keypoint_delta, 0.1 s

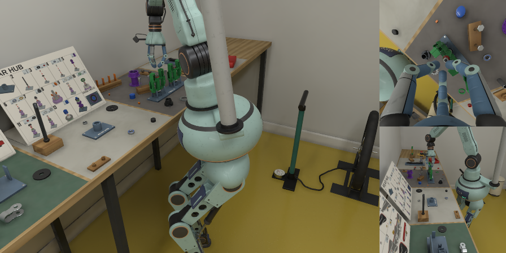R -179 462 1392, -5 98 -21, 25 21 95, 14, tips 0 -15 146, 13 7 146, -13 8 146. Base. Camera 1428, -2 50 87, 100 4 0

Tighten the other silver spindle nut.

R500500500499499496501501504t500500500i501500500m499500500 B500500500
